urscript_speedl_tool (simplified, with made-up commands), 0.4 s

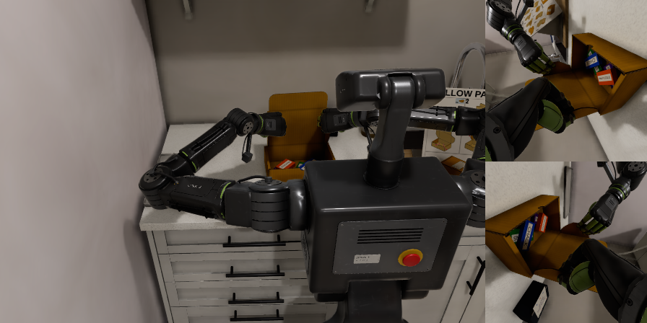R 251 676 1165, -8 58 81, -99 0 -10, 0, tips 16 28 123, 20 42 122, 4 42 123, -12 47 122, -27 49 109. L 72 676 1154, -1 57 82, -100 -1 0, 0, tips 16 -27 123, 21 -41 122, 4 -42 123, -12 -47 122, -28 -49 109. Base. Camera 1744, -2 56 82, 100 4 0

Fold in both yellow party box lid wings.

right: speedl(in_tool([0.015, 0.015, -0.007, 0.00, 0.00, 0.00]), a=5)
right: rq_move(255)
right: set_thumb([0.000, 0.000, 0.002])
right: set_index([0.000, 0.000, 0.000])
right: set_middle([0.000, 0.000, 0.000])
right: set_ring([0.000, 0.000, 0.000])
right: set_little([0.000, 0.000, 0.000])
left: speedl(in_tool([0.016, -0.019, -0.008, 0.00, 0.00, 0.00]), a=5)
left: rq_move(255)
left: set_thumb([0.000, -0.003, 0.000])
left: set_index([0.000, 0.000, 0.000])
left: set_middle([0.000, 0.000, 0.000])
left: set_ring([0.000, 0.000, 0.000])
left: set_little([0.000, 0.000, 0.000])
set_base([0.000, 0.000, 0.000])
